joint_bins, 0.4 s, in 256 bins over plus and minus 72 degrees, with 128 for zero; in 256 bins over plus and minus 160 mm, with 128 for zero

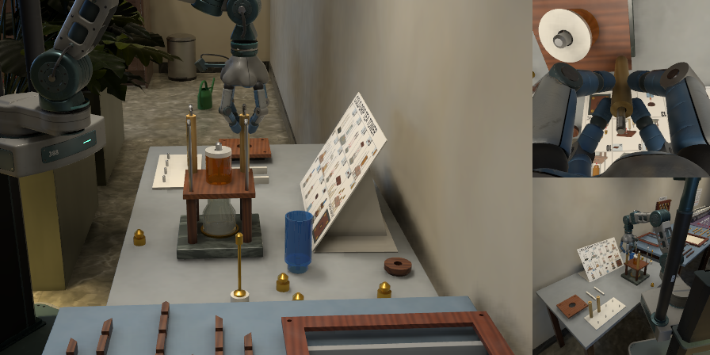R joints 4 -31 23 89 0 68 -48, 597 172 984, 0 0 -100, 26 96 0, 26, tips 0 -22 157, 23 0 157, 0 23 157, -22 0 157. Torso joints 583. Base. Camera 1479 -1173 1459, -49 80 -35, 85 52 0

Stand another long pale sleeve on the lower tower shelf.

127 129 126 126 128 132 128 81 128 122 128 133 128 128 128 133 128 122 128 128 128 128 128 128
